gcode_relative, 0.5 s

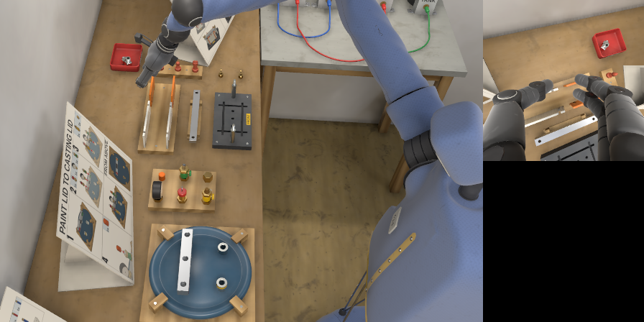R 914 -436 173, 42 -17 -89, -19 -98 10, 38, tips 0 -31 176, 15 30 178, -15 30 178. Base. Camera 467 826 1389, 6 -63 -77, -98 -19 7

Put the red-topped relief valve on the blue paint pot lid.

G91 G1 X-71.8 Y117.1 Z-17.6 A-0.3 B5.9 C18.2 S37.9
